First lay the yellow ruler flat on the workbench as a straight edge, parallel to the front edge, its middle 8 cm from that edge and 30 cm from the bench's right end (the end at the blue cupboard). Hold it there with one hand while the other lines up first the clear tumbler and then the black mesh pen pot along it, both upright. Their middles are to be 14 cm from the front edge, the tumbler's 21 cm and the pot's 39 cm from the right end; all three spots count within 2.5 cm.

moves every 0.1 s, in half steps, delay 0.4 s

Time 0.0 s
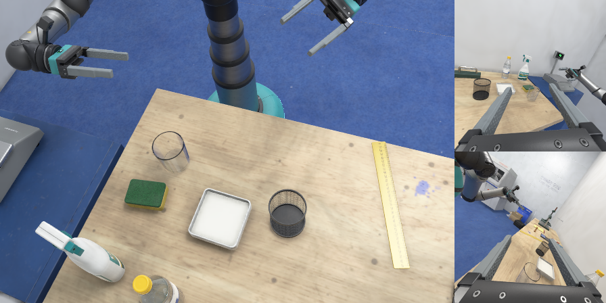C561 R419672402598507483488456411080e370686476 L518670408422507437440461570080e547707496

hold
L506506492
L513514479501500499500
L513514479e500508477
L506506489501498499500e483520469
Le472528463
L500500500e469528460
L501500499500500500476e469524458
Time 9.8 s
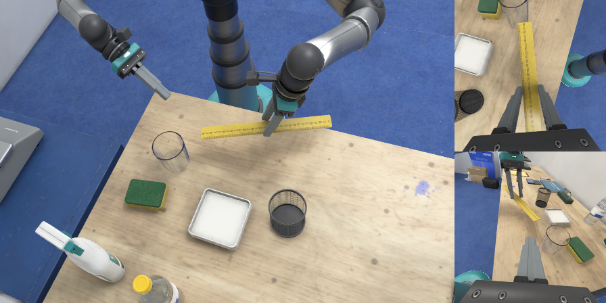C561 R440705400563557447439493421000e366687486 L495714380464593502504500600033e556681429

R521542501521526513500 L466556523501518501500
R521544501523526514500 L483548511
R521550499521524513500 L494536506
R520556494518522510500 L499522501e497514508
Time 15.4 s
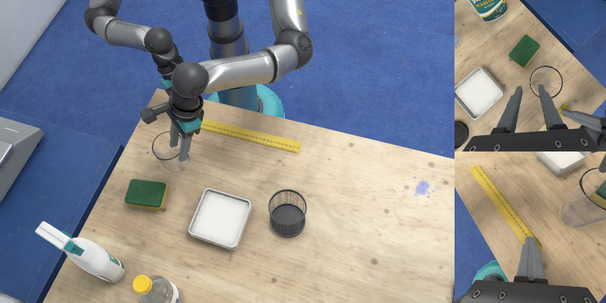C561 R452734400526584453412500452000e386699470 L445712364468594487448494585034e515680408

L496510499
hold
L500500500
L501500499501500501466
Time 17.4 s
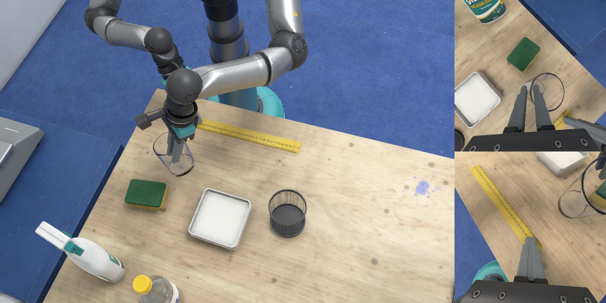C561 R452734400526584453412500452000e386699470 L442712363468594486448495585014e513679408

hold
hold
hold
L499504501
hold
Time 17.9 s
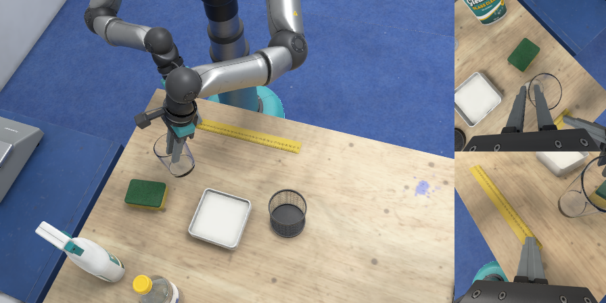C561 R452734400526584453412500452000e386699470 L442712363468594486448495585017e513679408

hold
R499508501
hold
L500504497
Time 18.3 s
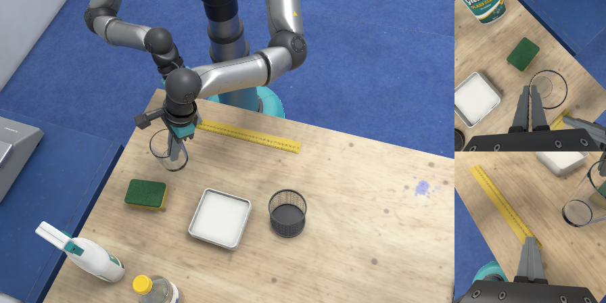C561 R452734400526584453412500452000e386699470 L441712363468594486448495585004e513679408

L501510499
L500516500
L500516500500500500530
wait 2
L500502500
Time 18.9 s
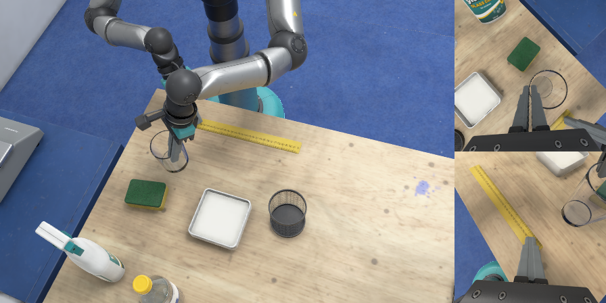C561 R452734400526584453412500452000e386699471 L441714363468594486448495585004e513680408

hold
hold
hold
hold
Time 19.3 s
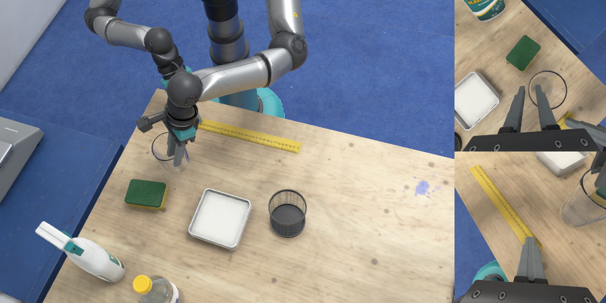C561 R452734400526584453412500452000e386699471 L441716363468594486448495585031e513680408

L500512500
L500522500
L499524499
L500520497
L499512499501500501500
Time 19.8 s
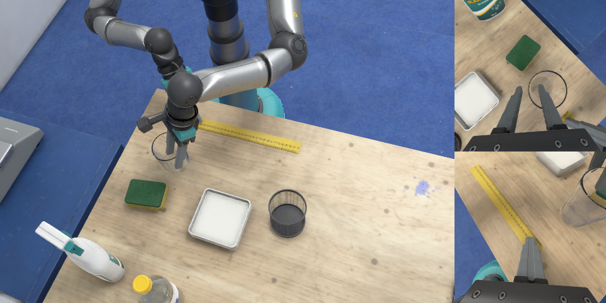C561 R452734400526584453412500452000e386699471 L441716363468594486448495585034e513681409

L500506500
hold
L500500500500500500466
hold
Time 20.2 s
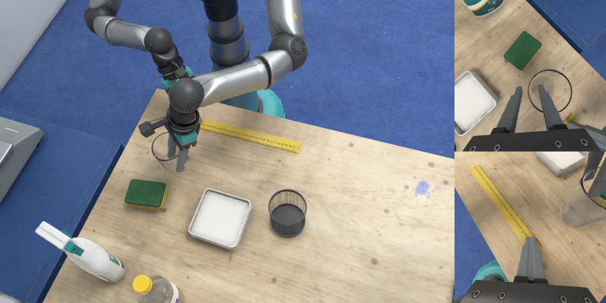C561 R452734400526584453412500452000e386699471 L441721363468594486448495585034e513682409

hold
hold
hold
hold
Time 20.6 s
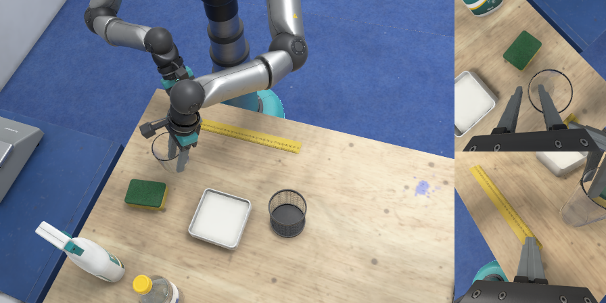C561 R452734400526584453412500452000e386699471 L441721363468594487448494585024e513682409

hold
L500490500
L500478500
L499466499500500500500e492490494
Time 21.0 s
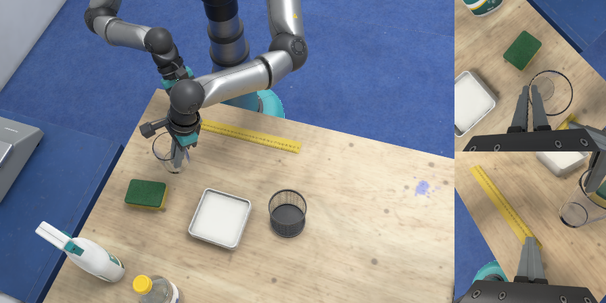C561 R452734400526584453412500452000e386699471 L441721363468594486448494585006e513682409

L500462497
L499468499
L500476500
hold
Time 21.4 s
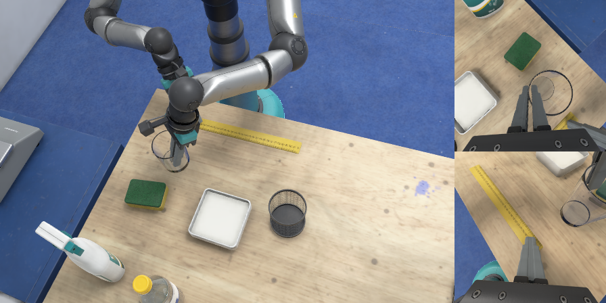C561 R452734400526584453412500452000e386699471 L441717363468594486448495585006e513681409

L500494500
hold
hold
hold
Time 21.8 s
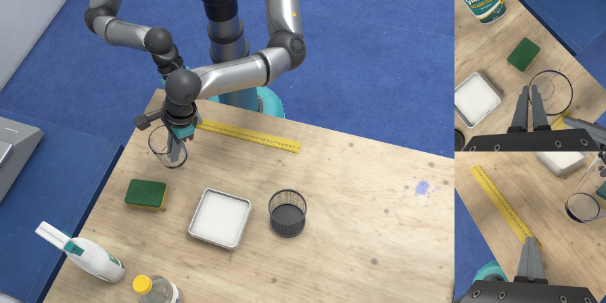C561 R452734400526584453412500452000e386699471 L441712363468594486448495585006e512679408

L516500490
L534502483501498501500
L555504476501496501500
L566504479500494500500
L565506506500494500500
L554508537500494500500
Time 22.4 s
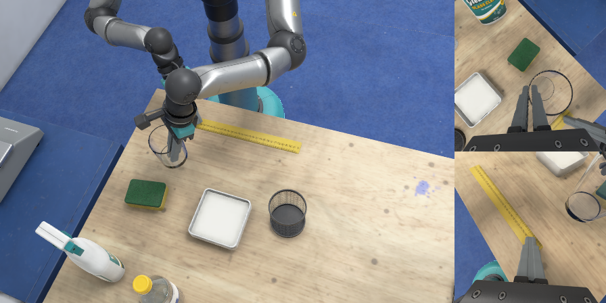C561 R452734400526584453412500452000e386699471 L443712361468594486448495585006e514679408

L531508562501494499500
L510512572503494500500
L500522557e520528523
L500528534
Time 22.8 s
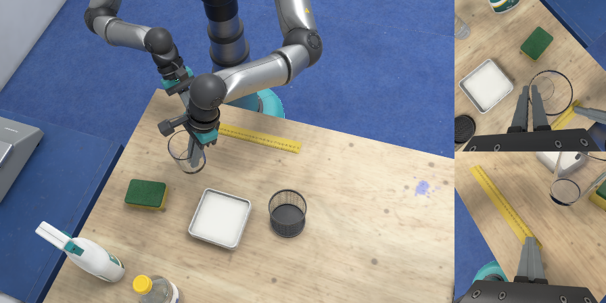C561 R452734400526584453412500452000e386699471 L457714361469594485444495583006e526681411

L500526514
L500520506
L500512503
L500504500500498500500
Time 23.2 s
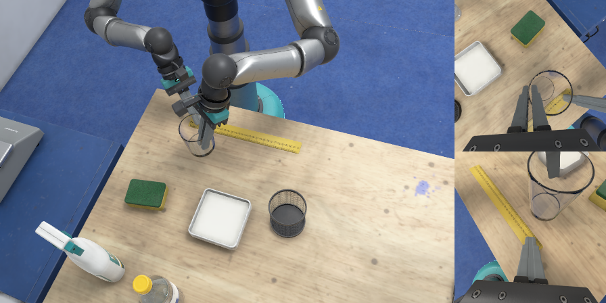C561 R452734400526584453412500452000e386699470 L459717373469594484441494581006e532686416

hold
hold
L500502500500500500522
hold
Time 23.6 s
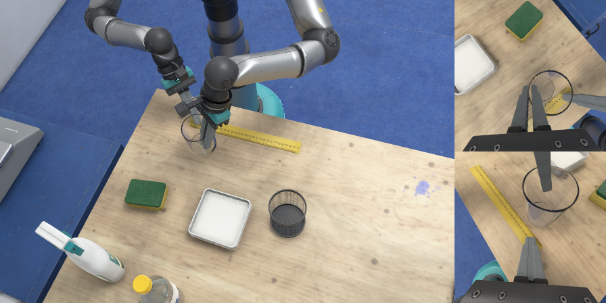C561 R452734400526584453412500452000e386699471 L459721374469594484441494581006e533687417

hold
hold
hold
hold
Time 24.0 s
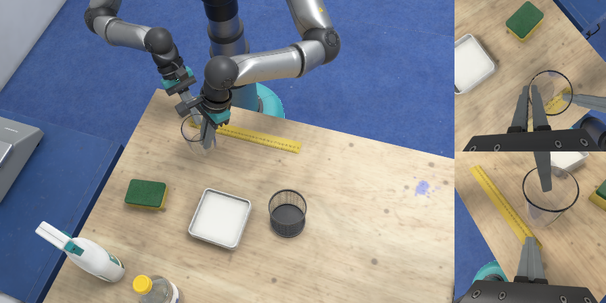C561 R452734400526584453412500452000e386699471 L459721374469594484441494580013e533687417

L500498500
L503484500
L506466500
L510444499500498500500
L516430496500494500500
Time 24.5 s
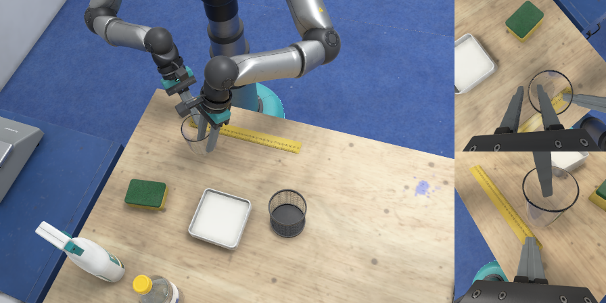C561 R452734400526584453412500452000e386699471 L459721374469594484441494580028e533687417

L528434480499484499500
L540452460499474499506
L549468445499468499500
L552478436499466499500
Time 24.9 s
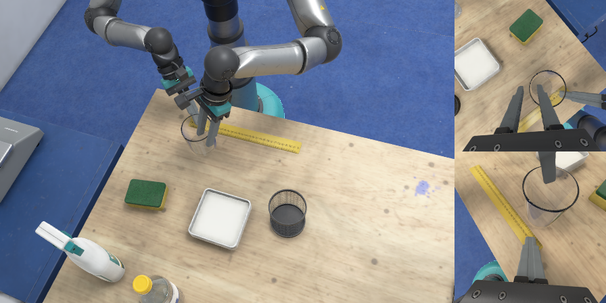C561 R452734400526584453412500452000e386699471 L461710374469594483439495579028e533683414

L557486432497464497500
L557492432497464497500
L558496434496464499500
L558502434496466499500
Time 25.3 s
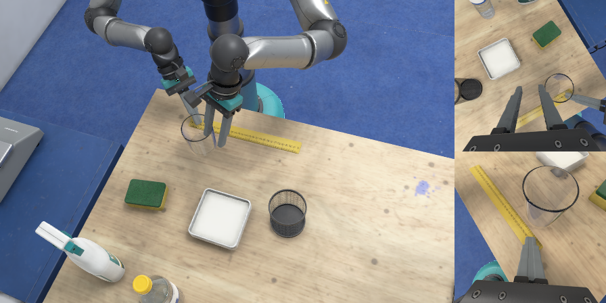C561 R452734400526584453412500452000e386699471 L471702364475594476424496564034e535677412

L558508434496466499500
L555514434496464499500
L554520438496466499500
L548522443497472497500
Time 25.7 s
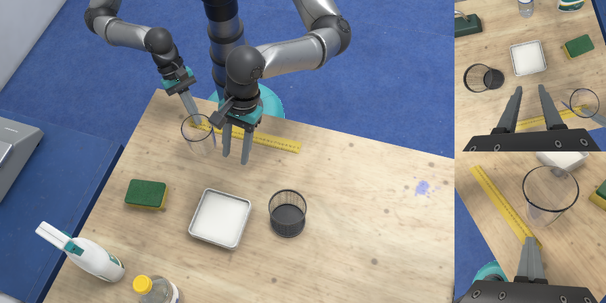C561 R452734400526584453412500452000e386699471 L484701350483593469409498542034e537674412

L538520456499482499500
L525514469497492500500
L513508484
L503502494499498499500
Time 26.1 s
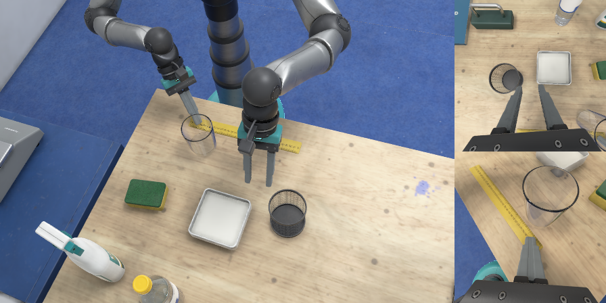C561 R452734400526584453412500452000e386699471 L495705336493593464402500519034e535673410

hold
L499500499500500500500
L500500500
L500504500
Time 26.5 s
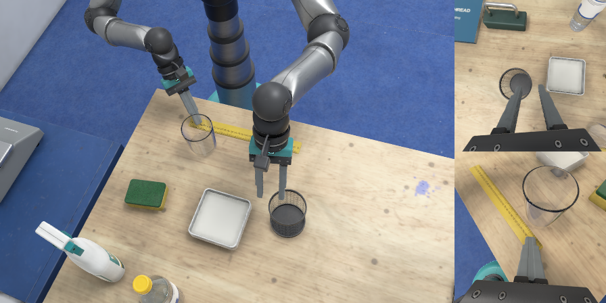C561 R452734400526584453412500452000e386699471 L499707332494593463401500515034e535672410

L499518496
L496534490
L493546484
L496548482
L496540484
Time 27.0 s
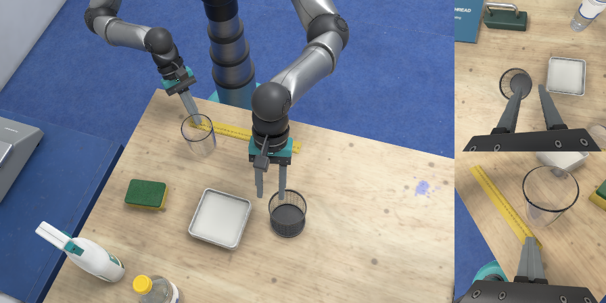C561 R452734400526584453412500452000e386699471 L499707332494593463401500515034e534673410

L497528489
hold
L500504497
hold
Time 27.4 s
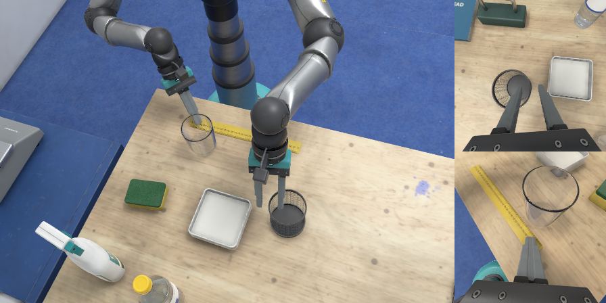C561 R452734400526584453412500452000e386699471 L498717329495593463401500515034e531675410

L500500500500500500466
hold
hold
hold
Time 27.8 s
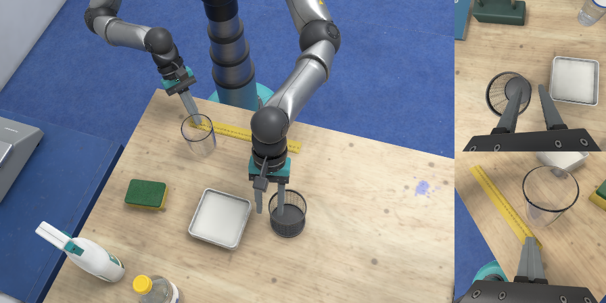C561 R452734400526584453412500452000e386699471 L498719328495593463401500515034e531676410

hold
hold
hold
L499490499
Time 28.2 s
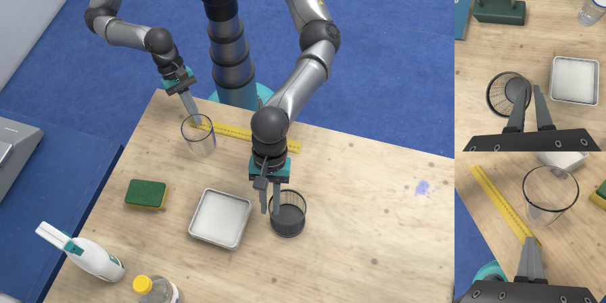C561 R452734400526584453412500452000e386699471 L498719328495593463401500515007e531676410

L499476499
L500466500
L500466500
L500472500
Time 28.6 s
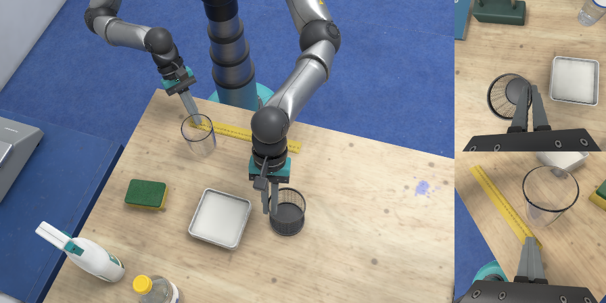C561 R452734400526584453412500452000e386699471 L498718328495593463401500515006e531675410

L500480500e494498497
L501488499
hold
hold
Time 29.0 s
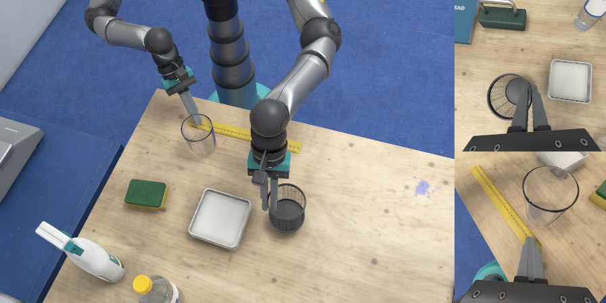C561 R452734400526584453412500452000e386699471 L497712328494593463401500515006e531673409

hold
L494502517
L490504538
L484506564500498500500
L479508583501496501500
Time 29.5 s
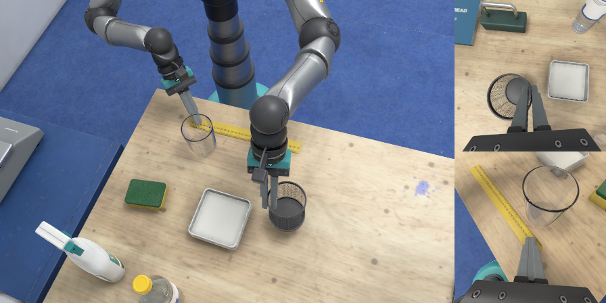C561 R452734400526584453412500452000e386699470 L498710328494593463401500515006e530673409

L476508598
L475508602503496500500
L476510595503496500500
L477516585
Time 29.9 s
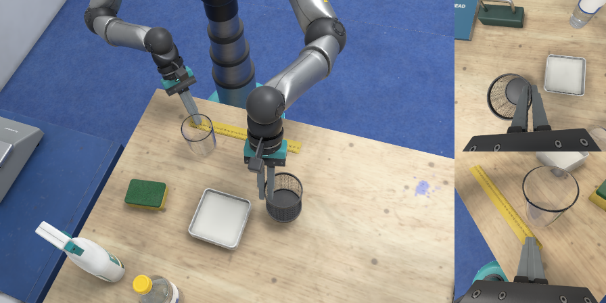C561 R452734400526584453412500452000e386699470 L495711338495592462401500514006e537678413

L487524558501498499500
L494530534
L497528514
L499520504501500501500
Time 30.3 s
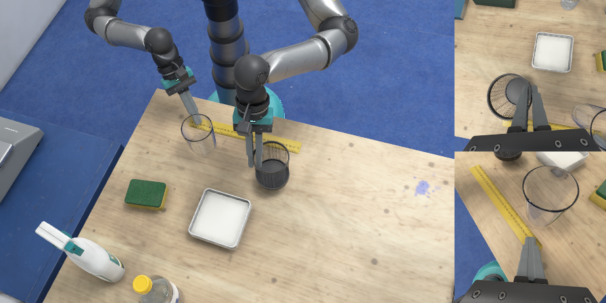C561 R452734400526584453412500452000e386699470 L490713358495593462401500511006e544682419

L500512500
hold
hold
L500500500
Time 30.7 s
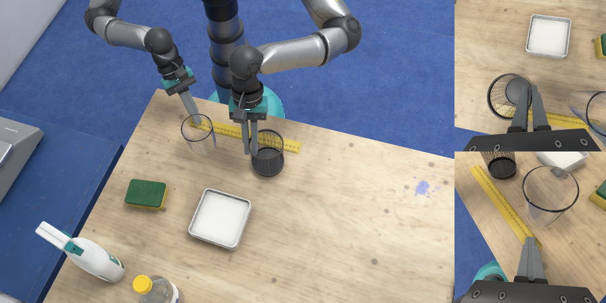C561 R452734400526584453412500452000e386699470 L488719365496593463401500511006e545685422

hold
hold
hold
L500500497500500500522
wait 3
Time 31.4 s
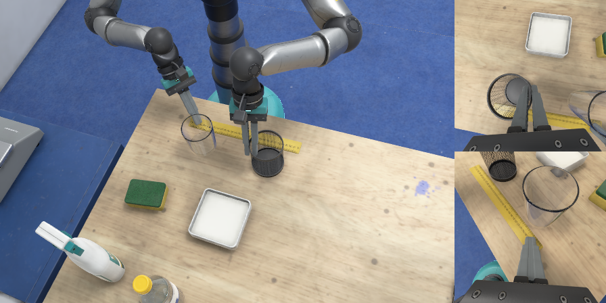C561 R452734400526584453412500452000e386699470 L488719365496593463401500511006e545685422

hold
hold
L500496503
L501482504
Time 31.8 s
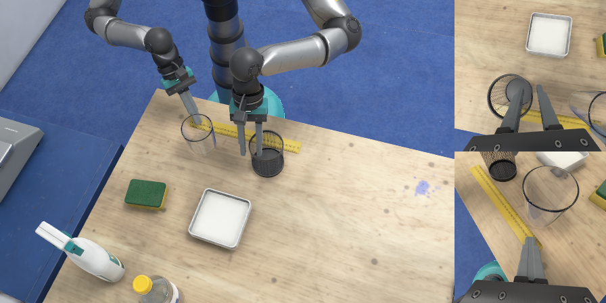C561 R452734400526584453412500452000e386699470 L488719365496593463401500510028e545685422

L504462507
L507436513e514462486
L517422520e530436484
L540422528e551426500
R497502503 L558432535501500499540e565426520
